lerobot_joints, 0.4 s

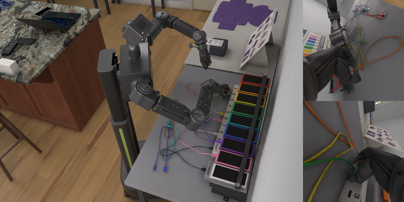R joints 59 21 -82 94 21 -56 8, 573 24 19, 53 -25 -81, 43 90 0, 9, tips 15 24 90, 14 55 91, 5 36 62, -8 34 55, -18 32 50. L joints 92 66 -98 114 113 -48 -70, 473 182 141, 34 -6 -94, 18 98 0, 15, tips 14 -20 91, 14 -59 92, 6 -37 62, -8 -34 56, -17 -33 50. Torso joints 742. Base. Camera 199 -1282 1370, -5 70 -71, 99 -4 -11
{"right_j1.pos": 59.2, "right_j2.pos": 20.8, "right_j3.pos": -82.0, "right_j4.pos": 93.6, "right_j5.pos": 20.8, "right_j6.pos": -55.7, "right_j7.pos": 8.1, "right_grip.pos": 11, "right_thumb_x.pos": 14.7, "right_thumb_y.pos": 24.0, "right_thumb_z.pos": 90.2, "right_index_x.pos": 14.5, "right_index_y.pos": 55.5, "right_index_z.pos": 91.2, "right_middle_x.pos": 5.5, "right_middle_y.pos": 36.3, "right_middle_z.pos": 62.4, "right_ring_x.pos": -8.2, "right_ring_y.pos": 33.8, "right_ring_z.pos": 55.5, "right_little_x.pos": -18.1, "right_little_y.pos": 32.4, "right_little_z.pos": 49.8, "left_j1.pos": 92.3, "left_j2.pos": 65.9, "left_j3.pos": -98.3, "left_j4.pos": 113.5, "left_j5.pos": 112.6, "left_j6.pos": -48.4, "left_j7.pos": -69.9, "left_grip.pos": 19, "left_thumb_x.pos": 14.1, "left_thumb_y.pos": -19.8, "left_thumb_z.pos": 90.7, "left_index_x.pos": 14.0, "left_index_y.pos": -58.8, "left_index_z.pos": 91.5, "left_middle_x.pos": 5.5, "left_middle_y.pos": -36.5, "left_middle_z.pos": 61.9, "left_ring_x.pos": -8.0, "left_ring_y.pos": -33.6, "left_ring_z.pos": 55.5, "left_little_x.pos": -17.4, "left_little_y.pos": -32.9, "left_little_z.pos": 50.1, "t1.pos": 741.9, "forward.pos": 0.0, "left.pos": 0.0, "turn_left.pos": 0.0}

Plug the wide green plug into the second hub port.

{"right_j1.pos": 59.2, "right_j2.pos": 21.0, "right_j3.pos": -82.0, "right_j4.pos": 93.9, "right_j5.pos": 20.8, "right_j6.pos": -55.7, "right_j7.pos": 8.1, "right_grip.pos": 5, "right_thumb_x.pos": 14.7, "right_thumb_y.pos": 26.9, "right_thumb_z.pos": 90.3, "right_index_x.pos": 15.1, "right_index_y.pos": 49.1, "right_index_z.pos": 91.2, "right_middle_x.pos": 5.5, "right_middle_y.pos": 36.3, "right_middle_z.pos": 62.6, "right_ring_x.pos": -8.3, "right_ring_y.pos": 34.0, "right_ring_z.pos": 55.0, "right_little_x.pos": -17.9, "right_little_y.pos": 32.5, "right_little_z.pos": 49.8, "left_j1.pos": 92.3, "left_j2.pos": 65.9, "left_j3.pos": -98.3, "left_j4.pos": 113.5, "left_j5.pos": 112.6, "left_j6.pos": -48.4, "left_j7.pos": -69.8, "left_grip.pos": 19, "left_thumb_x.pos": 14.0, "left_thumb_y.pos": -20.0, "left_thumb_z.pos": 90.7, "left_index_x.pos": 13.7, "left_index_y.pos": -59.2, "left_index_z.pos": 91.4, "left_middle_x.pos": 5.6, "left_middle_y.pos": -36.5, "left_middle_z.pos": 62.0, "left_ring_x.pos": -8.1, "left_ring_y.pos": -33.7, "left_ring_z.pos": 54.9, "left_little_x.pos": -17.7, "left_little_y.pos": -32.9, "left_little_z.pos": 49.6, "t1.pos": 741.9, "forward.pos": 0.1, "left.pos": -0.1, "turn_left.pos": 0.0}
